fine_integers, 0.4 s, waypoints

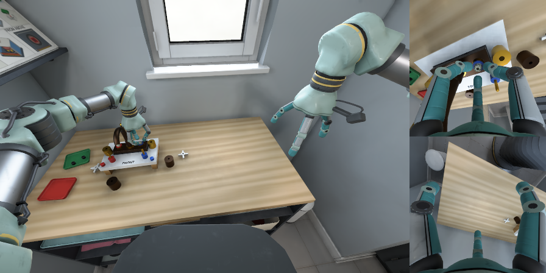R 439 -282 321, 0 0 -100, 0 100 0, 142, tips 0 -82 147, 71 41 147, -71 41 147. L 621 308 122, -1 6 -100, 26 -96 -6, 24, tips 0 20 147, 17 -10 147, -17 -10 146. Base. Camera 109 -1 627, 72 -1 -69, -1 -100 0
43885,-28237,32136,-1,-31396,-19,14210,0,-8184,14667,7070,4081,14674,-7071,4080,14674,62122,30833,12247,-30523,-3999,5,2374,0,2008,14662,1712,-986,14677,-1720,-976,14625,0,0,0

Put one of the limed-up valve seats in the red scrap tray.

43916,-28238,32126,-1,-31390,-6,14210,0,-8180,14669,7068,4080,14675,-7068,4079,14675,62192,30863,11064,-30545,-3794,32,1008,0,1326,14666,1114,-654,14688,-1227,-722,14629,-3,-2,-4
